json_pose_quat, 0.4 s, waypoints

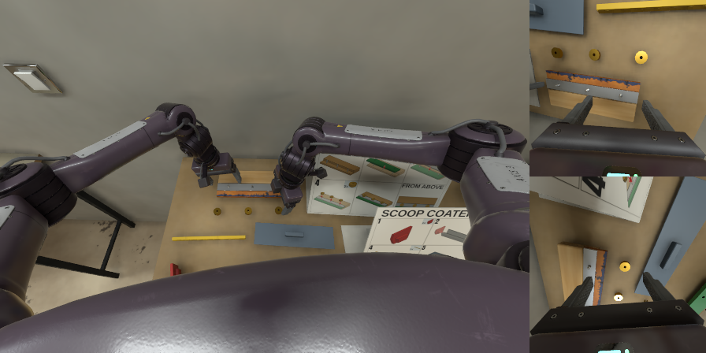R 415 -103 920, 2 14 -99, -99 -12 -4, 90. L 501 71 925, -3 -20 -98, 15 97 -21, 90. Base. Head -8 60. Camera 123 -10 1585, 49 -7 -87, -14 -99 0
{"right": {"position": [0.415, -0.103, 0.920], "rotation": [0.060, -0.746, 0.662, 0.039], "gripper": 0.090}, "left": {"position": [0.501, 0.071, 0.925], "rotation": [0.009, -0.076, -0.992, 0.104], "gripper": 0.090}, "base": [0.000, 0.000, 0.000], "head": [-0.142, 1.048]}

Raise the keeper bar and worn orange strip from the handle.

{"right": {"position": [0.439, -0.105, 0.922], "rotation": [0.047, -0.389, 0.917, 0.074]}, "left": {"position": [0.501, 0.071, 0.924]}, "head": [-0.144, 1.047]}
